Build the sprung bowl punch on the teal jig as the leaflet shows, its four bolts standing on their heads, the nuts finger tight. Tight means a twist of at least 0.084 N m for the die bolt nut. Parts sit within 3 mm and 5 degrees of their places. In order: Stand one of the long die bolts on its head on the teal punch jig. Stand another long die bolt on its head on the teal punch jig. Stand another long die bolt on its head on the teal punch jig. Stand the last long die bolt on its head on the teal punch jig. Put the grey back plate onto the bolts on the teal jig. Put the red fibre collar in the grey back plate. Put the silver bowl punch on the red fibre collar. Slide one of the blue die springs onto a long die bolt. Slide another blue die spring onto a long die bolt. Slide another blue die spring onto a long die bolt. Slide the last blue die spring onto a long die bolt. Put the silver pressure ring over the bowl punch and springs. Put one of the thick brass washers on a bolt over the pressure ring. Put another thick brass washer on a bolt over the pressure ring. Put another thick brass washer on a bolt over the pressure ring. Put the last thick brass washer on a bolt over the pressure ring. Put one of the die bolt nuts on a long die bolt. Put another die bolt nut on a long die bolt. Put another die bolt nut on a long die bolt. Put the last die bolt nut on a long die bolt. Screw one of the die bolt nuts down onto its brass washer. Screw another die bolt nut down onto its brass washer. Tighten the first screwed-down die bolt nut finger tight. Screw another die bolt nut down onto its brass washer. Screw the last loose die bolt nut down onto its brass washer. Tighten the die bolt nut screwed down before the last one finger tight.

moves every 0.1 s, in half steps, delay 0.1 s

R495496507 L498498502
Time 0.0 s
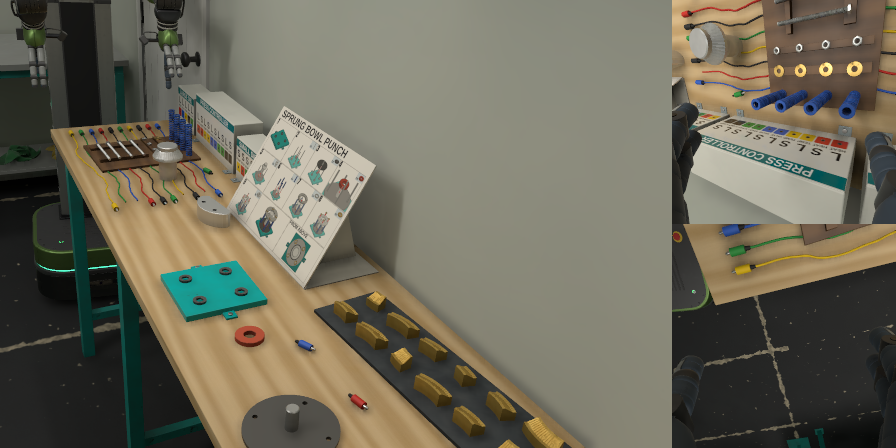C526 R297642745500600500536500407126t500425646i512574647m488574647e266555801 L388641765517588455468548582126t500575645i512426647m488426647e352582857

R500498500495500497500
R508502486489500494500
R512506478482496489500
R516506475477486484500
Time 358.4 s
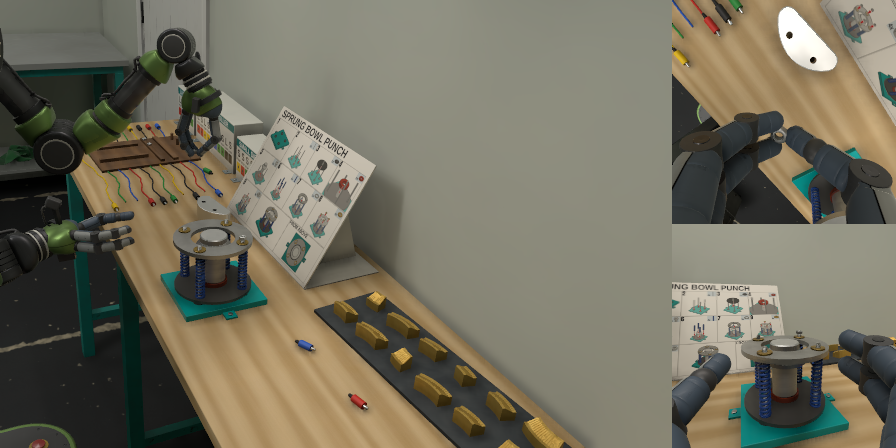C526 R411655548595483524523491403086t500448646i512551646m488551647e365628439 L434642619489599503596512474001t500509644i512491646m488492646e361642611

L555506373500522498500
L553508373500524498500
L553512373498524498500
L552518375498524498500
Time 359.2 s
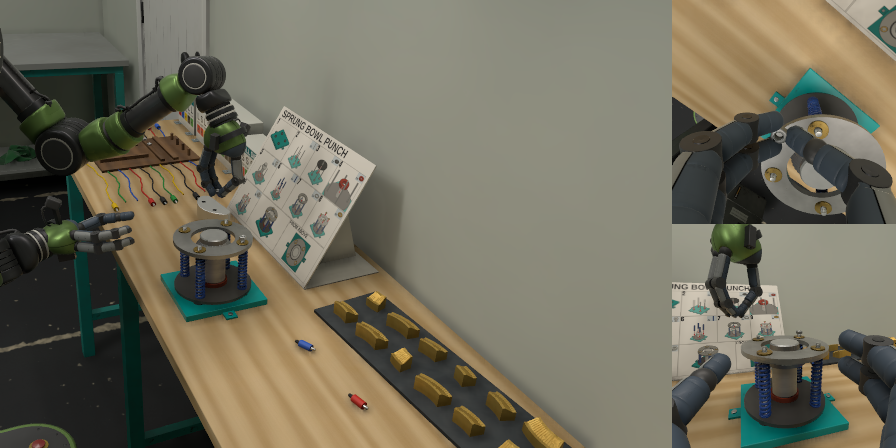C526 R411655548595483524523491403086t500448646i512551646m488551647e365628439 L453648577490599506586512450001t500509644i512491646m488492646e371634593

L514514463
hold
hold
hold
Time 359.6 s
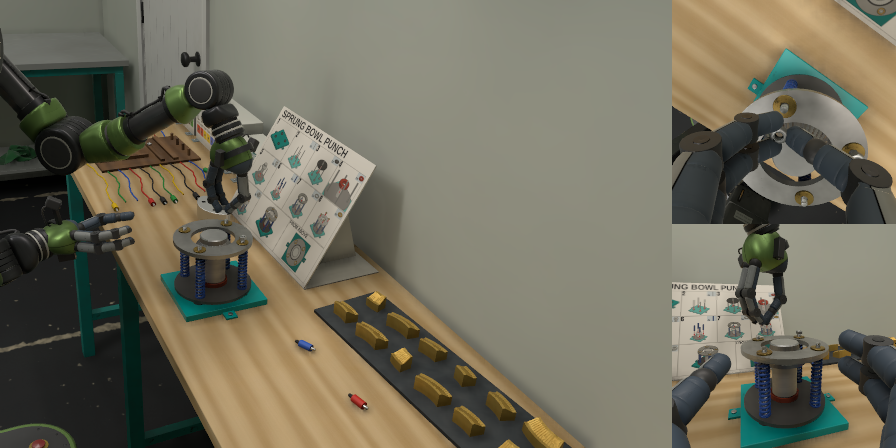C526 R411655548595483524523491403086t500448646i512551646m488551647e365628439 L456650570491599506584511446001t500509644i512491646m488492646e371633591

hold
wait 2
L496498503
hold
hold
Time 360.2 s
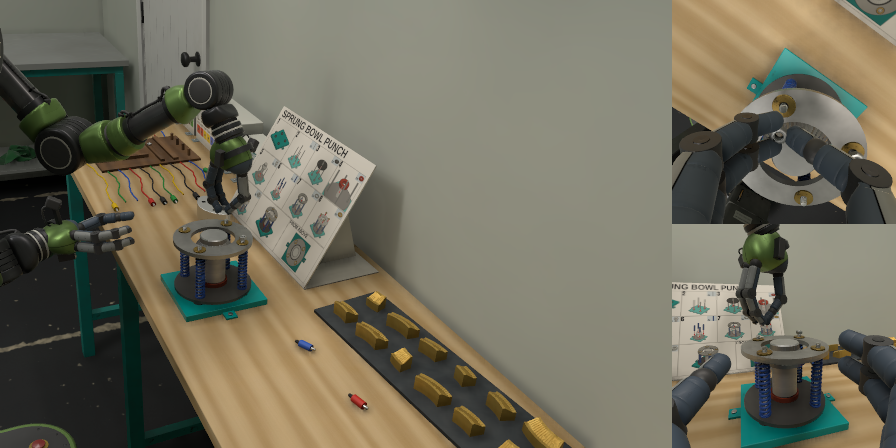C526 R411655548595483524523491403086t500448646i512551646m488551647e365628439 L456650570491599506584511446001t500509644i512491646m488492646e371633591

L496498503
hold
hold
L499514506
L504526511
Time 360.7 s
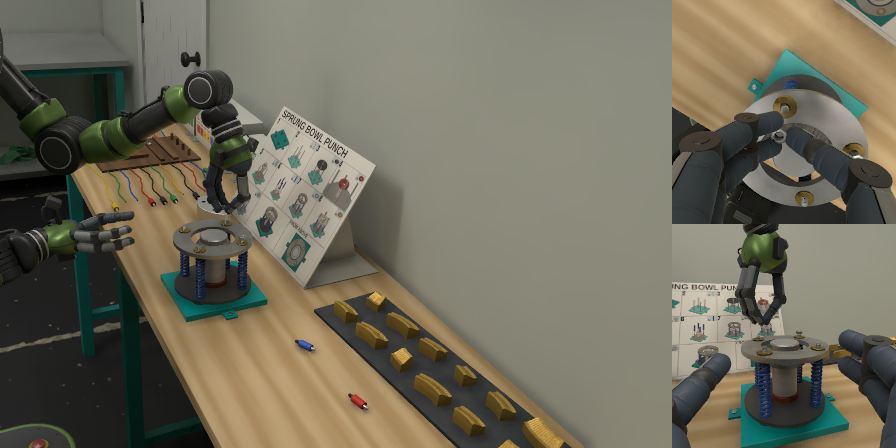C526 R411655548595483524523491403086t500448646i512551646m488551647e365628439 L456651570491599506584511446001t500509644i512491646m488492646e371633592

L504534513
L504530510
L499524506
L498516502500500500500
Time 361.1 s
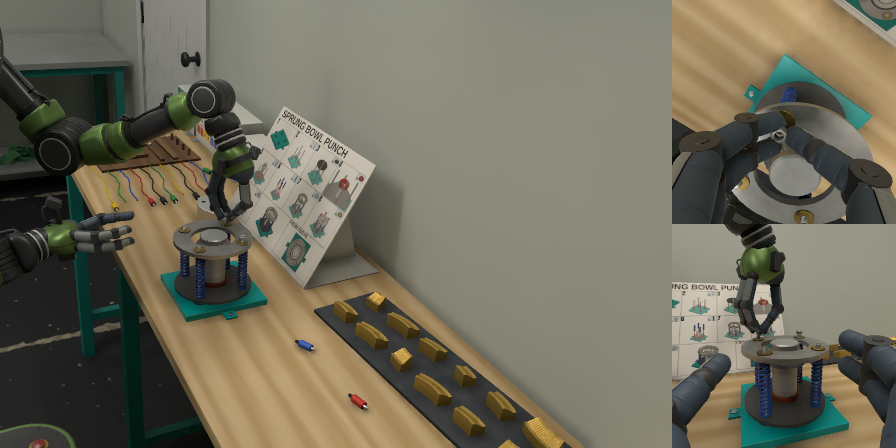C526 R411655548595483524523491403086t500448646i512551646m488551647e365628439 L457656572491599506584511446001t500509644i512491646m488492646e370634593

Lt500494498i500507497
hold
hold
L496500501500536500500
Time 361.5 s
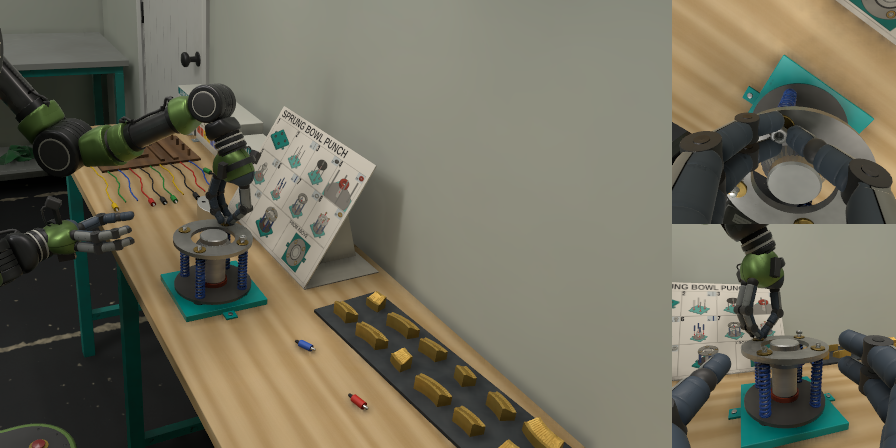C526 R411655548595483524523491403086t500448646i512551646m488551647e365628439 L457657572490599506584511446001t500510644i512491646m488492646e370634593

L494500499500572500500
L493500497500602500500
L493500497498610500500
L494500499498610500500
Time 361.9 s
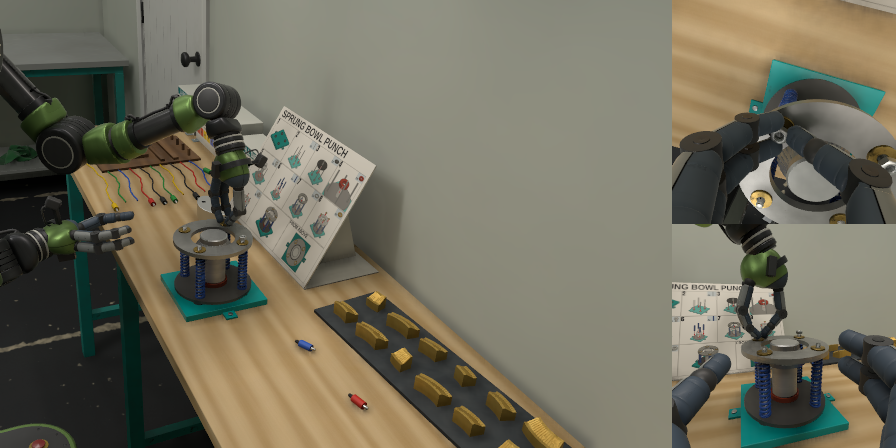C526 R411655548595483524523491403086t500448646i512551646m488551647e365628439 L457657572494599510548512413001t500510644i512491646m488492646e372632594

L494500499498604500500
L494496499500574500500
L496492501500540500500t500491497i500506498
L496492501
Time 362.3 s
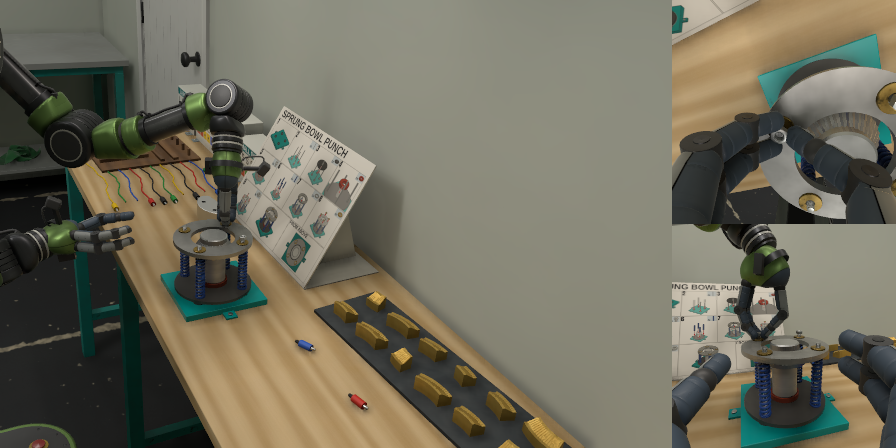C526 R411655548595483524523491403086t500448646i512551646m488551647e365628439 L456657572499599512503512401001t500510644i512491646m488492646e375629594

L498492500
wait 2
L496498501t500494497i500505498m500505498
L496500501t500498499i500502499m500502499
Lt500501500i500499500m500499500
Lt500502500i500498500m500498500
Lt500503500i500497500m500497500
Lt500504500i500496500m500496500
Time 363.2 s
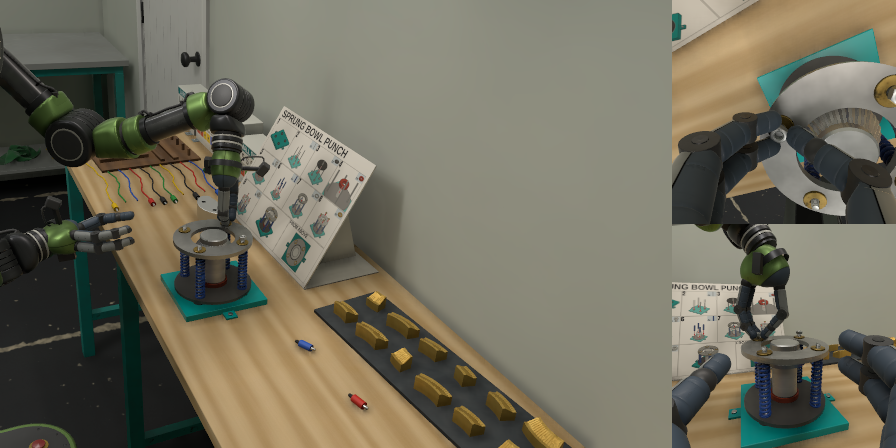C526 R411655548595483524523491403086t500448646i512551646m488551647e365628439 L456657572500599511502511401005t500511645i512489646m488490646e375629594

Lt500505500i500495500m500494500
Li500496500
L498486500i500498500m500497500
L498462502
